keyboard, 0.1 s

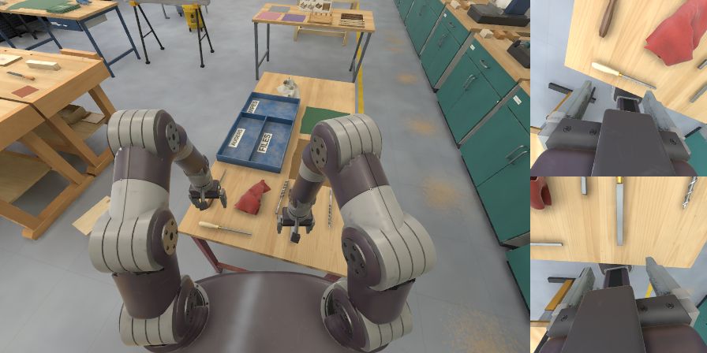R 106 721 316, 0 100 0, 100 0 0, 94. L -205 695 407, 0 100 0, 100 0 0, 94. Base. Head 0 52. Camera 1667, 0 79 61, 100 0 0

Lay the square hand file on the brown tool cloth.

B 12 18 -1.3
